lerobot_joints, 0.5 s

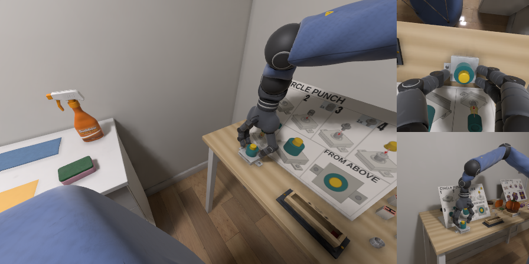R joints 122 -1 -101 109 -68 26 121, 540 235 878, 0 0 -100, 14 99 0, 58, tips 0 -41 176, 15 40 178, -15 40 178. Torso joints 459. Base. Camera 111 64 1286, 50 59 -63, 76 -65 0
{"j1.pos": 122.3, "j2.pos": -1.4, "j3.pos": -101.4, "j4.pos": 109.1, "j5.pos": -67.6, "j6.pos": 26.2, "j7.pos": 120.7, "grip.pos": 38, "thumb_x.pos": 0.0, "thumb_y.pos": -40.6, "thumb_z.pos": 176.3, "index_x.pos": 15.2, "index_y.pos": 39.8, "index_z.pos": 178.3, "middle_x.pos": -15.2, "middle_y.pos": 39.8, "middle_z.pos": 178.3, "t1.pos": 459.4, "forward.pos": 0.0, "left.pos": 0.0, "turn_left.pos": 0.0}

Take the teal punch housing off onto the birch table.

{"j1.pos": 122.1, "j2.pos": -1.6, "j3.pos": -102.1, "j4.pos": 109.4, "j5.pos": -66.8, "j6.pos": 25.6, "j7.pos": 121.1, "grip.pos": 38, "thumb_x.pos": 0.0, "thumb_y.pos": -41.4, "thumb_z.pos": 176.2, "index_x.pos": 15.2, "index_y.pos": 39.4, "index_z.pos": 177.6, "middle_x.pos": -15.2, "middle_y.pos": 39.4, "middle_z.pos": 177.6, "t1.pos": 458.6, "forward.pos": 0.2, "left.pos": 0.1, "turn_left.pos": 0.0}
